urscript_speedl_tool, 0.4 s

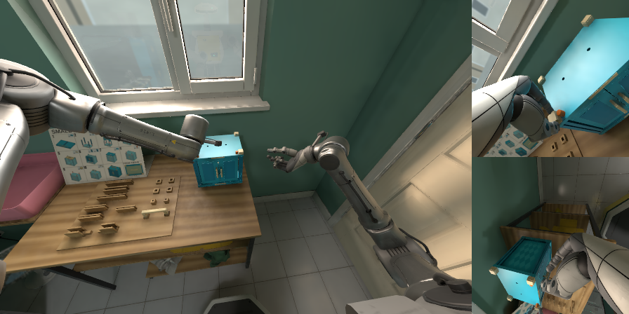R 146 440 495, -89 4 46, 3 100 -2, 7, tips 16 33 134, 17 68 136, 7 47 80, -11 43 71. L -189 463 523, -30 95 -2, 13 3 -99, 8, tips 16 -35 134, 17 -68 135, 7 -49 68, -11 -46 60. Base. Head -7 42. Camera 695, 0 68 74, 100 0 0

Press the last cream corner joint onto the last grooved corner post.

speedl(in_tool([-0.001, 0.000, 0.000, 0.00, 0.00, 0.00]), a=5) # right
rq_move(236) # right
set_thumb([0.000, 0.000, 0.000]) # right
set_index([0.000, 0.000, 0.000]) # right
set_middle([0.000, 0.000, 0.000]) # right
set_ring([0.000, 0.000, 0.000]) # right
speedl(in_tool([-0.001, 0.000, -0.003, 0.00, 0.00, 0.00]), a=5) # left
rq_move(230) # left
set_thumb([-0.002, 0.020, 0.004]) # left
set_index([-0.002, -0.021, 0.004]) # left
set_middle([0.000, 0.000, 0.000]) # left
set_ring([0.000, 0.000, 0.000]) # left
set_base([0.000, 0.000, 0.000])
set_head([0.00, 0.00])
